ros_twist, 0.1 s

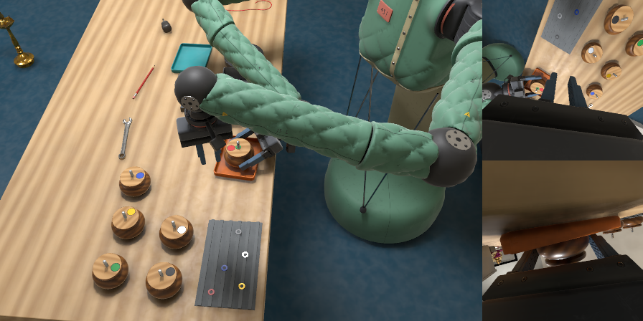R 750 31 25, 88 -23 -42, 26 97 0, 89. L 900 177 261, 0 0 -100, 93 -37 0, 23. Camera 1167 835 1099, -29 -56 -77, -84 54 -7

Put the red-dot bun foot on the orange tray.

right_twist: {linear: {x: -0.003, y: 0.002, z: -0.009}, angular: {x: 0.00, y: 0.00, z: 0.00}}
right_gripper: {position: 0.079}
left_twist: {linear: {x: 0.000, y: 0.000, z: 0.000}, angular: {x: 0.00, y: 0.00, z: 0.00}}
left_gripper: {position: 0.023}
